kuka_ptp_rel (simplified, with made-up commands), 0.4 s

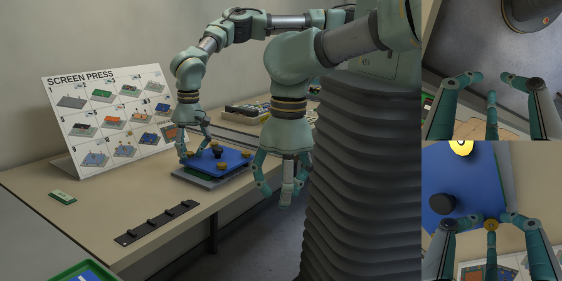R joints 92 16 -116 73 -102 79 -142, 581 -97 857, 0 0 -100, 99 -11 0, 36, tips 0 -26 147, 22 13 147, -22 13 146. L joints 109 51 -124 112 -109 81 -130, 452 291 921, 0 0 -100, -96 -29 0, 36, tips 0 26 146, 23 -13 147, -23 -13 147. Torso joints 373. Base. Camera 675 832 1229, -16 -93 -34, -99 16 0

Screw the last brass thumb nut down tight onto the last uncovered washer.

R: PTP_REL {A1 0.09, A2 -0.02, A3 -0.23, A4 0.06, A5 0.18, A6 -0.37, A7 -4.98}
R: GRIP(35.8)
L: GRIP(36.7)
